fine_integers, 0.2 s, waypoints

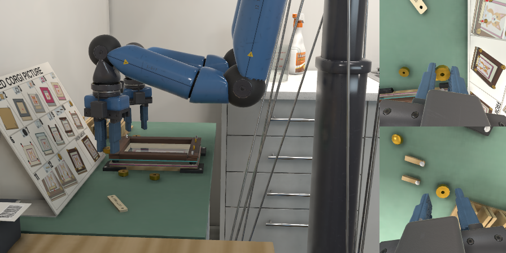R 456 -214 44, -1 -1 -100, 87 50 -1, 42. L 451 195 90, 0 1 -100, 95 -30 0, 25. Base. Camera 176 1348 418, 7 -97 -23, -100 -7 0
45626,-21358,4372,-15729,-27152,148,4177,45074,19460,9025,-25338,-18504,-105,2468,0,0,0

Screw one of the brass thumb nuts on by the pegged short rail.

45630,-21360,4368,-15746,-27146,148,4177,45327,16592,9586,-23744,-20552,-64,1278,-10,-1,0
